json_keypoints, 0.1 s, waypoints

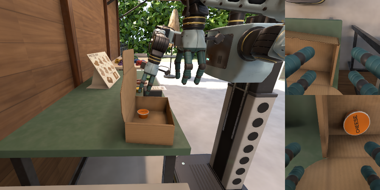R 465 23 914, 30 -4 -95, 14 99 0, 81, tips 18 -49 131, 19 49 131, -19 48 131, -19 -49 131. L 351 263 1026, 0 0 -100, 0 100 0, 46, tips 19 32 131, 19 -31 131, -19 -31 131, -19 31 131. Base. Camera 513 674 1122, -6 -94 -35, -100 6 1
{"right": {"points": [429.1, 28.0, 1028.0, 457.7, -26.9, 913.4, 471.8, 73.4, 913.7], "thumb": [18.4, -48.6, 130.9], "index": [18.6, 48.9, 131.1], "middle": [-18.6, 48.5, 130.8], "ring": [-18.6, -48.8, 131.2]}, "left": {"points": [350.6, 263.2, 1146.4, 350.6, 296.0, 1026.4, 350.6, 230.0, 1026.5], "thumb": [18.7, 31.5, 130.9], "index": [18.6, -30.7, 131.3], "middle": [-18.6, -30.9, 131.1], "ring": [-18.6, 30.8, 131.0]}, "base": [0.0, 0.0, 0.000]}

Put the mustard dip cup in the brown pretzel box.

{"right": {"points": [435.8, -54.5, 1036.5, 455.0, -108.3, 919.5, 469.4, -8.3, 919.5], "thumb": [18.4, -49.0, 130.6], "index": [18.6, 49.6, 130.9], "middle": [-18.6, 49.2, 130.5], "ring": [-18.6, -49.4, 131.1]}, "left": {"points": [350.5, 262.6, 1146.9, 350.8, 296.0, 1027.0, 350.2, 230.1, 1026.8], "thumb": [18.7, 31.6, 130.8], "index": [18.6, -31.1, 131.3], "middle": [-18.6, -31.3, 131.2], "ring": [-18.6, 31.1, 131.1]}, "base": [-0.4, 0.4, 0.000]}
